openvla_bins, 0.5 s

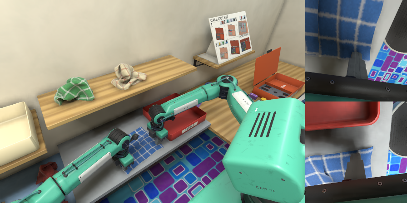R 25 224 927, 1 79 62, 66 46 -59, 0. L -134 320 814, 2 80 61, 66 44 -60, 0. Base. Camera 1605, -1 -79 -61

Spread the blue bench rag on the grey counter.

119 123 136 128 128 128 1 124 126 132 128 128 128 1 128 128 128
